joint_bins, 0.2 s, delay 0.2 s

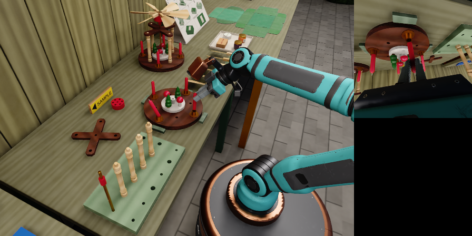R joints 12 -39 139 42 56 -69, 389 56 119, 55 45 -71, -64 77 0, 13. Camera -76 694 742, 49 -54 -68, -75 -67 0

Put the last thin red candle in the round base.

129 128 131 129 126 125 19
